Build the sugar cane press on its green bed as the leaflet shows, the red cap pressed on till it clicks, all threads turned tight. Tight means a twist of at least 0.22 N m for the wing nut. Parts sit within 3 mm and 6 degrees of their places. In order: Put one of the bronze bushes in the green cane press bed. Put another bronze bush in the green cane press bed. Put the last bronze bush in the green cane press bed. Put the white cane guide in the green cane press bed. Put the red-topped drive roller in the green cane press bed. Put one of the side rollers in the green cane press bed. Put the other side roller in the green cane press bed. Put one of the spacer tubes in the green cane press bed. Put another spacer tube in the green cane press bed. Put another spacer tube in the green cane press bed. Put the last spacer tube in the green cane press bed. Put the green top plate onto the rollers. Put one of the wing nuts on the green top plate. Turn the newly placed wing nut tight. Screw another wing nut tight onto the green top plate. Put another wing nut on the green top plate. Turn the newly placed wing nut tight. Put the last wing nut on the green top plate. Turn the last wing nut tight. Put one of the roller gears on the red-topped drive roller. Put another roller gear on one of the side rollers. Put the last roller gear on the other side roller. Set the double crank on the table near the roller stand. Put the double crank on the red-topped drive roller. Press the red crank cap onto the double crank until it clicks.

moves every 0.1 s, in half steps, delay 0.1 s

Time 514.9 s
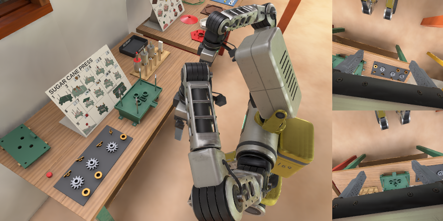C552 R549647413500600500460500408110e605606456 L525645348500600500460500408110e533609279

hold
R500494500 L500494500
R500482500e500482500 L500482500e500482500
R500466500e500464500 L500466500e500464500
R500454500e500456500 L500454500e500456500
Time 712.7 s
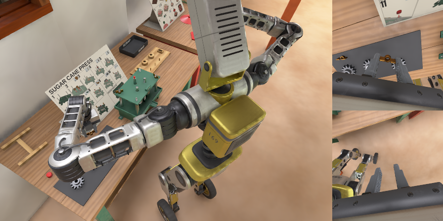C552 R579670482500600500550500587030e647630465 L426716382500600500584500555037e441645312

L541438574
L545442574
L543440575
L540438576501502498500
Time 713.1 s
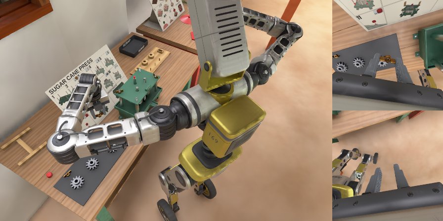C552 R579670482500600500550500587030e647630465 L436702399500600499584501554037e435645325

L542442577e483486583
L545448580e487482586
L547456583e496484591
L547464587500502500500e502488597
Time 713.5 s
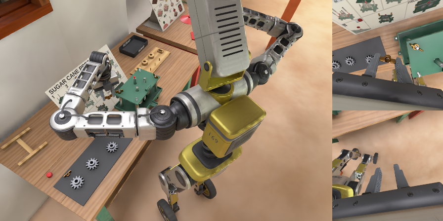C552 R579670482500600501550499587030e647630465 L445690416500600499585500553037e432643343

L549472589e510488600
L551476590e518486600
L551480590502502501500e524488594
L551486590e532488595
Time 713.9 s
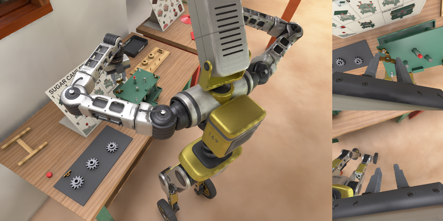C552 R579670482500600501550499587030e647629465 L457684436500600499585500552037e434640366

L551494590
L550502592
L549514588502502501500
L545524582
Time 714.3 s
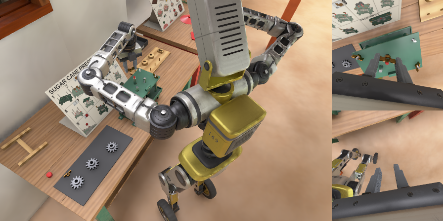C552 R579670482500600501550499587030e647629465 L468683456500600499585500552037e443638386

L537530569
L529532554
L519530533
L509526518
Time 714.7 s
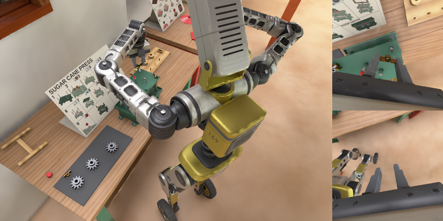C552 R579670482500600500550500587030e647629465 L476689470500600499586500551037e454640400

L502516507
L501506503
hold
hold
hold
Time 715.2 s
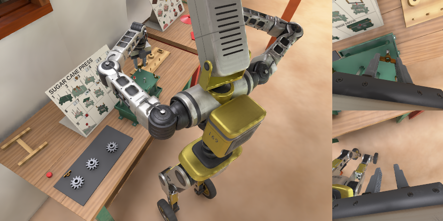C552 R579670482500600500550500587030e647629465 L477692471500600500586500551037e456642402

L497502501
L494504504
L496508507
L497508503
L499508502
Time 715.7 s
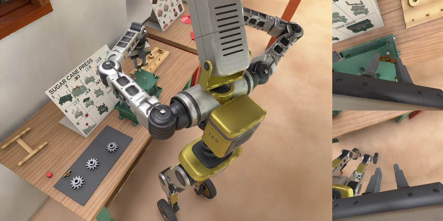C552 R579670482500600500550500587030e647629465 L476693472500600500586500551037e456642403

L500510500
L500510500
L500510500
L500510500
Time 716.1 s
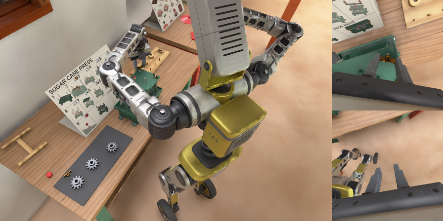C552 R579670482500600500550500587030e648629465 L476695472500600500586500551037e456643403

L500510500
L500510500
L500510500
L500508500
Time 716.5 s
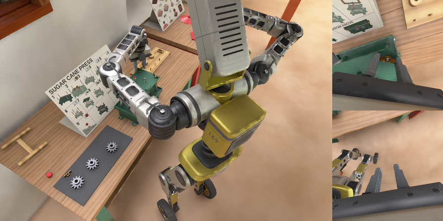C552 R579670482500600500550500587030e648629465 L476697472500600500586500551037e456644403

hold
hold
L500506500500546500500
L500506500500592500500
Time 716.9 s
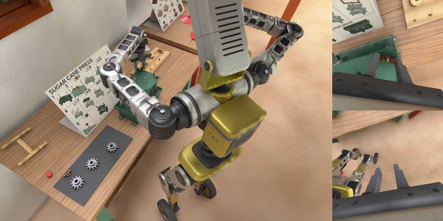C552 R579670482500600501550500587030e647629465 L476698472500600500588500547037e456644403

L500506500500608500500
L500506500500602500510
L500506500500564500509
hold
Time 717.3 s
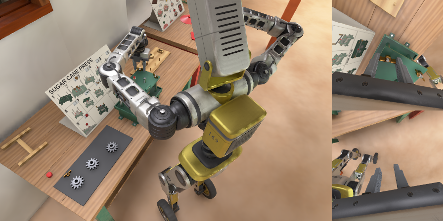C552 R579670482500600500550500587030e647629465 L476698472500600500597500476046e456644403

hold
L497496497500500500500
L479490487
L461484479
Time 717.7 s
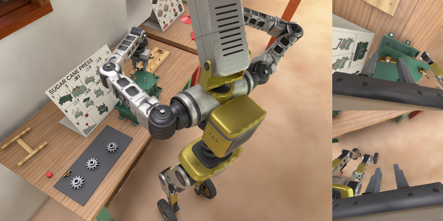C552 R579670482500600500550500587030e648629465 L475698472500600500596500472046e456644402

L452488485
L443492500
L448492529
L477494551
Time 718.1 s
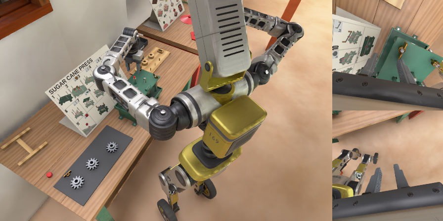C552 R579670481500600501550499587030e648629464 L466697468500600499596500471046e452644398

L506496552
L521496547
L531498533
L539502517
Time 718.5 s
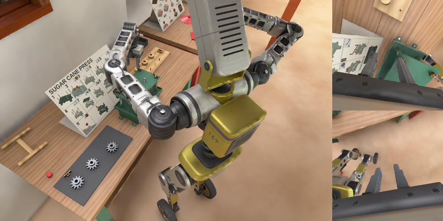C552 R579670482500600501550499587030e647629465 L467697479500600499596500472045e461643406

L536500493
L532500473
L514500458
L495502452
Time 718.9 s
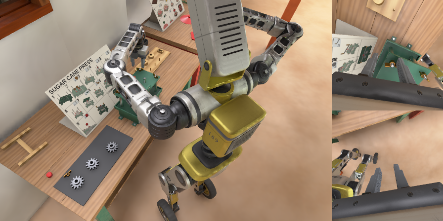C552 R579670482500600500550500587030e647629465 L473697476500600500596500472045e460643406

L478502459
L464500474
L463500498
L465502518
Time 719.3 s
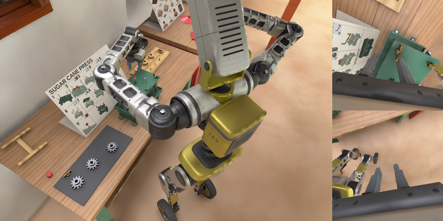C552 R579670482500600500550500587030e648629464 L468697469500600500596500472046e452644399

L478502535
L493500546
L515500545
L530500537
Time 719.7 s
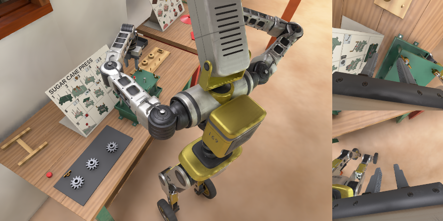C552 R579670482500600501550499587030e647629465 L465697476500600499596499472046e458643404

L539500517
L540500494
L530500474
L517500459
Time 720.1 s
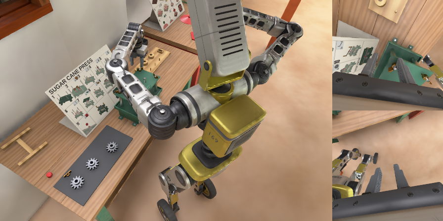C552 R579670482500600500550500587030e647629465 L472697478500600500596500472045e462643407

L496500454
L481500456
L464502474
L459502495
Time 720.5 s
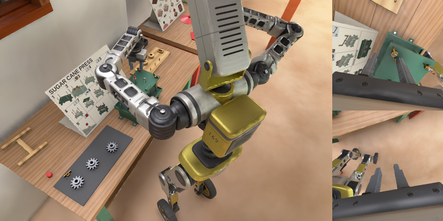C552 R579670482500600500550500587030e648629465 L471697469500600500596500472046e454644400

L465500518
L476500534
L494500544
L512500546
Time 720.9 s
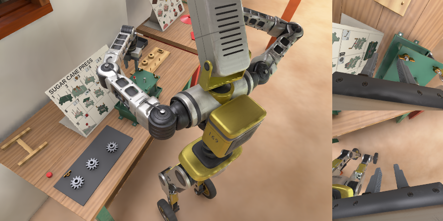C552 R579670482500600501550500587030e648629465 L464697474500600499596499472046e455644401

L530500537
L540500519
L537500495
L533500475
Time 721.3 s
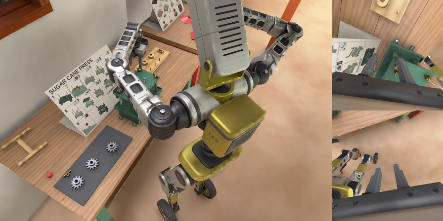C552 R579670482500600500550500587030e647629465 L470697480500600500596500472045e463643408

L517500459
L499500451
L480502458
L466502470
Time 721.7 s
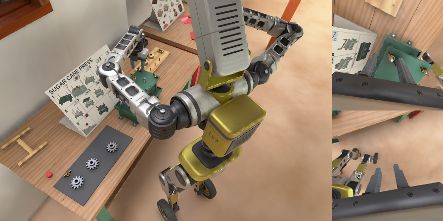C552 R579670482500600500550500587030e648629465 L473697471500600500596500472046e456644402

L460500493
L462500513
L474500534
L491500546
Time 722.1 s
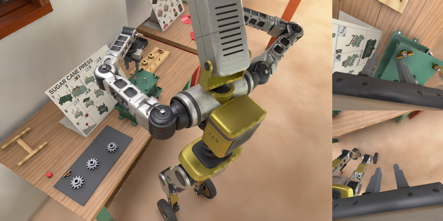C552 R579670482500600500550500587030e648629465 L465698471500600500596499472046e453644399

L512500546
L524500542
L527500534
L524500525
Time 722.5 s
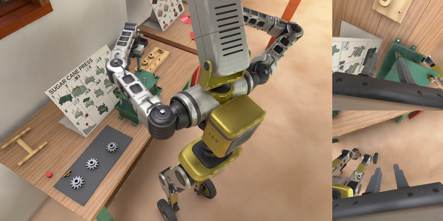C552 R579670482500600500550500587030e647629465 L468698480500600499596500472045e462643408

L535500501
L546500475
L529500455
L507500446
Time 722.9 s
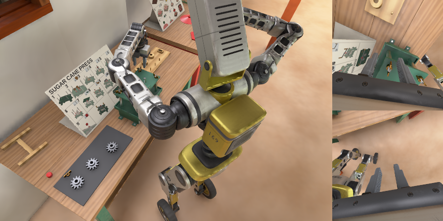C552 R579670482500600500550500587030e647629465 L476698479500600500596500472046e464643409

L497502463
L498500487
hold
L500500500
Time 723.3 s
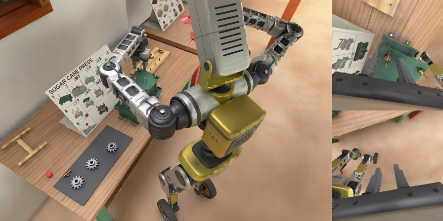C552 R579670482500600500550500587030e648629465 L476698472500600500596500472046e456644403

L500500500500508500464
L500500500500546500500
L500500500500586500500
L500500500500604500500
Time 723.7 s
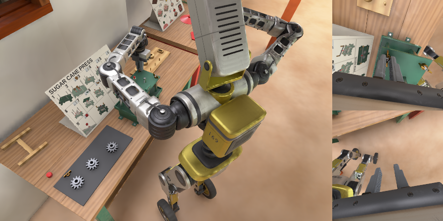C552 R579670482500600500550500587030e648629465 L476698472500600500586500450010e456644403

L500500500500608500500
L502500501500608500500
L502500501500604500500
L502500501500584500500
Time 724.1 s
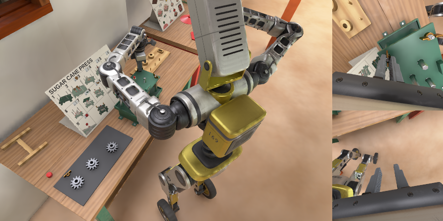C552 R579670482500600500550500587030e647629465 L476698472500600500523500403010e456644403

L500500500500566500500
L500500500500558500500
L500500500500556500500
L500500500500556500500
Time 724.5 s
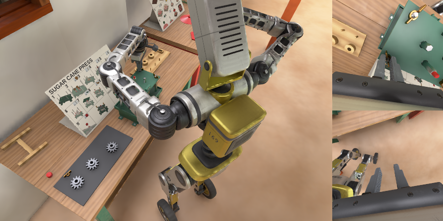C552 R579670482500600500550500587030e648629465 L476698472500600500473500404012e456643403

L500500500500556500500
L500500500500556500500
L500500500500496500500
hold
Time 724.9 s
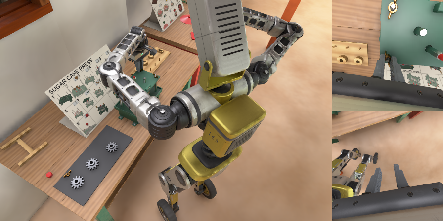C552 R579670482500600500550500587030e647629465 L476698472500600500442500418014e456643403

hold
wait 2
L500500500500500500510
hold
hold
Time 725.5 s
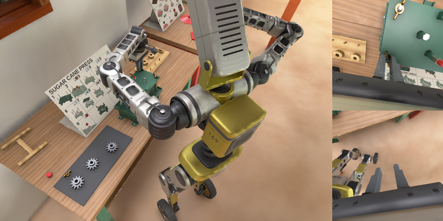C552 R579670482500600500550500587030e647629465 L476698472500600500452500412013e456643403

L500500500500502500500
L500498500
L497484495500498500500
L494464487500492500529
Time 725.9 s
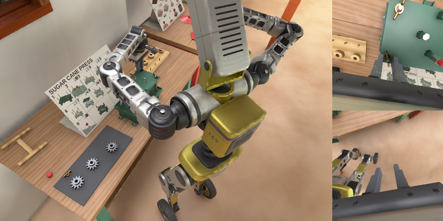C552 R579670482500600500550500587030e648629465 L476698472500600500451500413021e457643403

L484448472500482500500
L474440456500472500500
L469450446500464500500
L471468442500462500500
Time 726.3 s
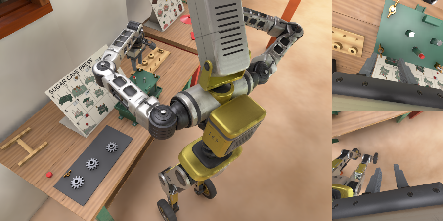C552 R579670482500600500550500587030e648629465 L472687466500600500463500407050e451638398

L469484441498464499500
L468494443498464499500
L468502443498464499500
L468506443500464500500
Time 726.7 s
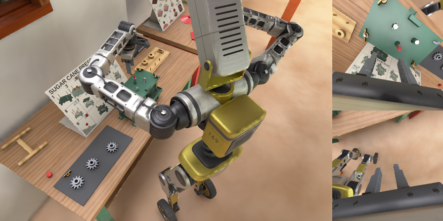C552 R579670482500600500550500587030e648629465 L465683454500600500491500400050e443637386

L469510441500462500500
L469512441500462500500
L470512444498464499500
L470514444498464499500
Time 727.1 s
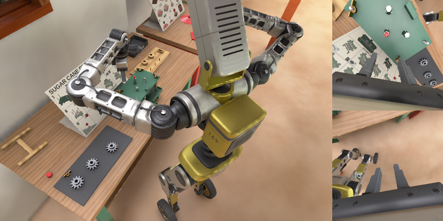C552 R579670482500600500550500587030e648629465 L458684441500600501520501402050e436638372

L468514443500464500500
L468514443500464500500
L470516444501464498500
L470518444499464497500
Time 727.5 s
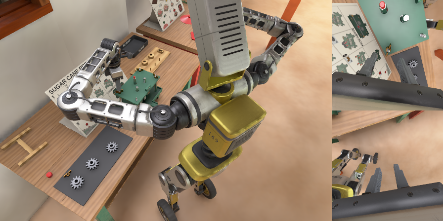C552 R579670482500600500550500587030e648629465 L451687428500600500546501411050e433640359

L469520441498462499500
L469522441500462500500
L468524443500464500500
L468528443500464500500
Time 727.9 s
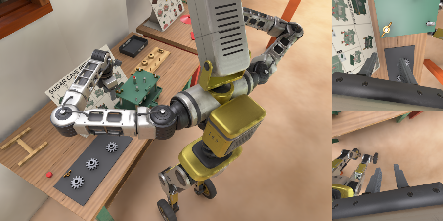C552 R579670482500600500550500587030e648629465 L444692416500600501570500428050e432642344

L468530443498464499500
L468530443498464499500
L469530441500464500500
L469528441500464500500
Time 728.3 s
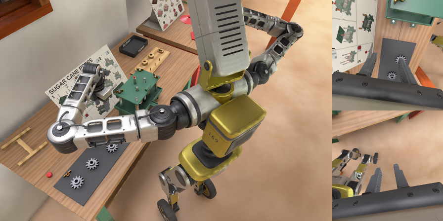C552 R579670482500600500550500587030e648629465 L437698403500600500587500450050e434644331

L470528444500462500500
L470530444499462502500
L468530443499464502500
L469530441500464500500
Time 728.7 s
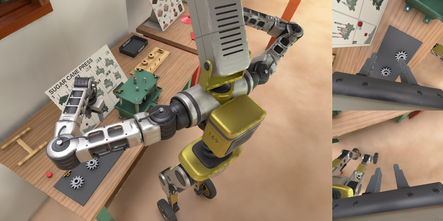C552 R579670482500600500550500587030e648629465 L430705390500600500597500477050e438644318

L469528441500464500500
L468528443500464500500
L468530443500464500500
L468530443500464500500
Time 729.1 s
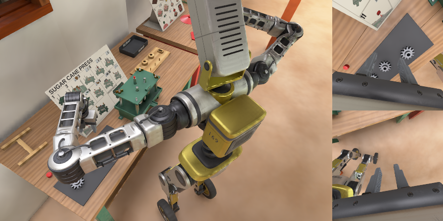C552 R579670482500600500550500587030e648629465 L423711377500600500600500505050e443643309

L468530443500462500500
L468528443500462500500
L471528442500464500500
Re500498500 L470530444500464500500e515502480
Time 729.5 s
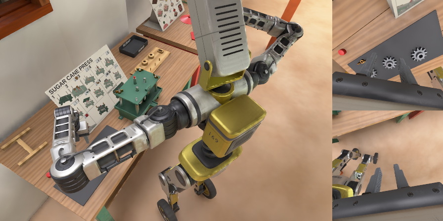C552 R579670482500600500550500587030e648629465 L416718365500600500594500533050e447641303

L468530443500464500500
L468528443500464500500
L471528442500464500500
L471528448499466502500
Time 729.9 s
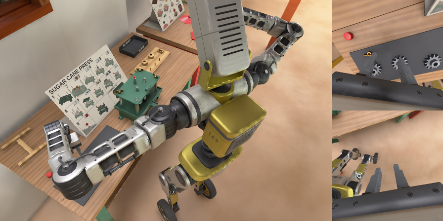C552 R579670482500600500550500587030e648629464 L409725352501600500581499558050e449641299

L473528453499470502500
L478530459500474500500
L486528472500482500500
L494526487500492500500
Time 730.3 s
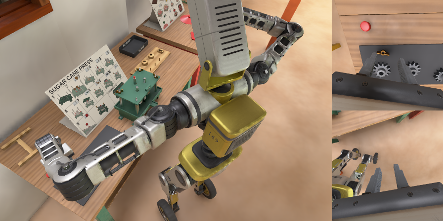C552 R579670482500600500550500587030e648629464 L403731341500600500565500576050e450641299

L497516495
hold
hold
L500514500500498500500
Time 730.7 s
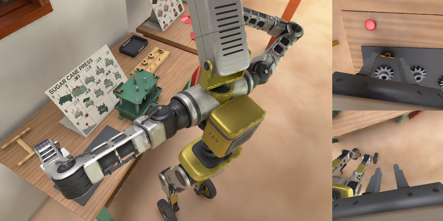C552 R579670482500600500550500587030e648629464 L402735339500600500562500578050e449641300

L500530500
L503532499
L503524499
L501512498
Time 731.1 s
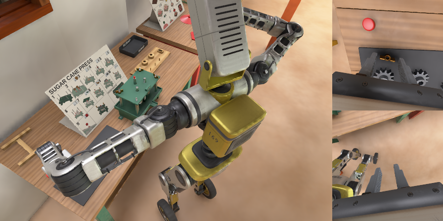C552 R579670482500600500550500587030e648629464 L403740339500600500562500579050e447642302

hold
L500500500
L500500500498500499460
L500500500498500499460
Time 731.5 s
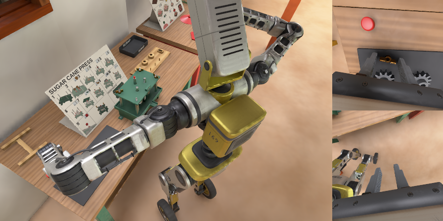C552 R579670482500600500550500587030e648629464 L403741339500600500562500579050e447642302

L500500500500500500463
hold
L502496501
L505478504
L509458511
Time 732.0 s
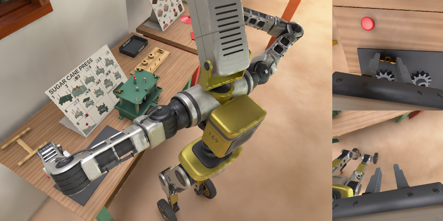C552 R579670482500600500550500587030e648629464 L403741339500600500562500579037e447642302

L529444533
L550440554
L559440565
L562442567e508500490
